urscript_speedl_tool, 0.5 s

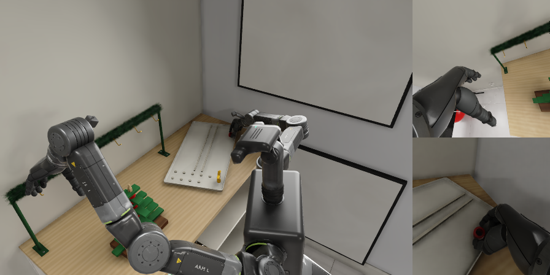R 136 1006 1458, -42 91 -4, -10 0 100, 21, tips 14 22 124, 15 72 125, 7 44 74, -10 40 66, -21 39 59. L -395 552 550, 0 100 0, 98 0 -21, 96, tips 15 12 123, 21 -106 124, 4 -106 125, -13 -107 122, -28 -104 102. Base. Camera 1031, -1 58 82, 100 2 0

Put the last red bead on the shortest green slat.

speedl(in_tool([-0.003, 0.000, 0.005, 0.00, 0.00, 0.00]), a=5) # right
rq_move(212) # right
set_thumb([0.000, 0.009, 0.000]) # right
set_index([0.000, -0.010, 0.000]) # right
set_middle([0.000, 0.000, 0.000]) # right
set_ring([0.000, 0.000, 0.000]) # right
set_little([0.000, 0.000, 0.000]) # right
speedl(in_tool([0.000, 0.000, 0.000, 0.00, 0.00, 0.00]), a=5) # left
rq_move(0) # left
set_thumb([0.000, 0.000, 0.000]) # left
set_index([0.000, 0.000, 0.000]) # left
set_middle([0.000, 0.000, 0.000]) # left
set_ring([0.000, 0.000, 0.000]) # left
set_little([0.000, 0.000, 0.000]) # left
set_base([0.000, 0.000, 0.000])
